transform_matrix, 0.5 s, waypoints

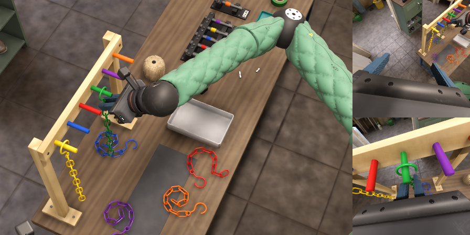R 861 -218 368, 79 -8 -61, -11 -99 -1, 13. L 796 267 621, 56 -47 -68, -81 -51 -31, 110. Camera 417 520 1665, 17 -50 -85, -95 -32 0
right matrix: 0.605 -0.111 0.788 0.861 -0.079 -0.994 -0.079 -0.218 0.792 -0.015 -0.610 0.368; gripper: 0.013
left matrix: 0.202 -0.805 0.558 0.796 -0.719 -0.508 -0.473 0.267 0.664 -0.305 -0.682 0.621; gripper: 0.110

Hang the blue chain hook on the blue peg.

right matrix: 0.607 -0.110 0.787 0.861 -0.078 -0.994 -0.079 -0.217 0.791 -0.013 -0.612 0.366; gripper: 0.053
left matrix: 0.202 -0.805 0.558 0.796 -0.720 -0.508 -0.473 0.267 0.664 -0.306 -0.682 0.621
